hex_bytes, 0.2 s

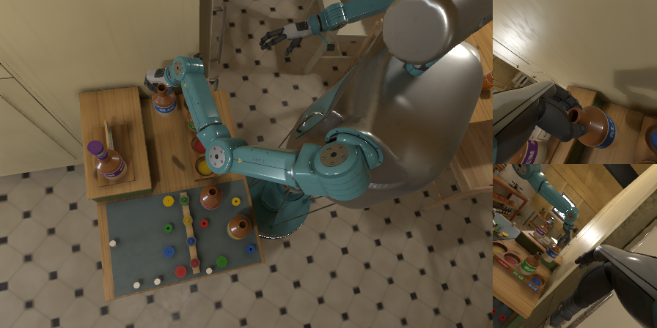R 240 883 721, -46 88 -11, -86 -48 -19, 96, tips 15 -12 123, 21 106 124, 4 106 125. L -148 946 558, 0 100 0, 96 0 -27, 25, tips 15 -26 124, 24 -65 126, 6 -66 125. Base. Camera 1194, 14 94 30, 99 -15 0

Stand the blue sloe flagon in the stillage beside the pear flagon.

8008008008008008000008008008008008008008008008009EE8428747F08128AEE6C800800800800800800800800800800800800
